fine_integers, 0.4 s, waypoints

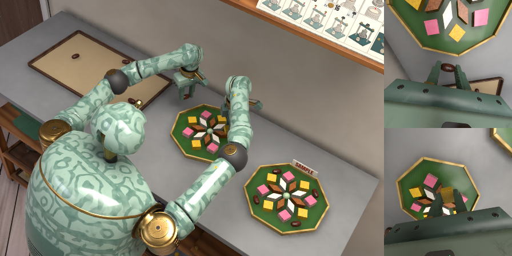R 682 -70 93, -1 1 -100, -62 -79 0, 26. L 686 158 94, -1 1 -100, -96 28 1, 33. Base. Camera -334 -686 1377, 53 41 -74, 68 -73 8
68232,-6999,9264,-29653,10247,116,2624,68553,15812,9356,-18832,25135,194,3294,0,0,0

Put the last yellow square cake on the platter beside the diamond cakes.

68249,-6762,9280,-29703,10263,90,2474,68577,16053,9313,-18850,25154,117,3073,-52,-424,-74
